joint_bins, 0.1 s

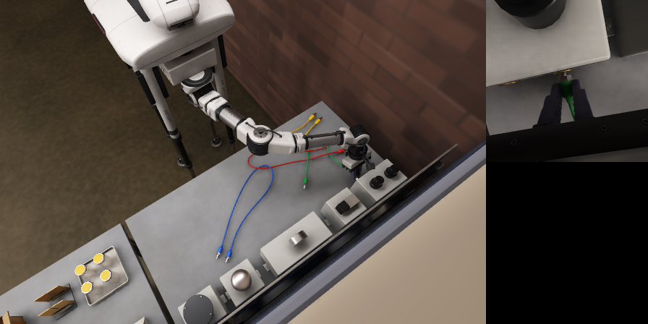R joints -3 95 -96 62 79 -80 66, 856 366 58, 33 0 -94, 0 -100 0, 17. Torso joints 620. Base. Camera 1042 -269 1177, -40 22 -89, 55 83 -5

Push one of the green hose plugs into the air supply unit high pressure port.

128 128 128 128 128 128 128 0 128 128 128 128
